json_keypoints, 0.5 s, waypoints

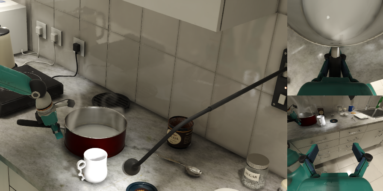R 395 -57 176, 31 92 -24, 95 -32 2, 96. L 154 498 53, 7 37 -93, 84 -52 -14, 4. Camera 1387 -473 1029, -58 68 -45, 73 67 8
{"right": {"points": [357.0, -167.4, 204.8, 339.5, -38.8, 174.7, 449.5, -75.7, 176.5]}, "left": {"points": [145.3, 454.0, 163.9, 164.3, 491.6, 50.9, 144.3, 504.0, 54.2]}}

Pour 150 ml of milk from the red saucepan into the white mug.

{"right": {"points": [356.6, -168.0, 205.3, 339.1, -39.4, 175.3, 449.0, -76.3, 177.1]}, "left": {"points": [150.4, 452.3, 245.9, 167.0, 494.6, 134.4, 151.7, 506.8, 138.6]}}
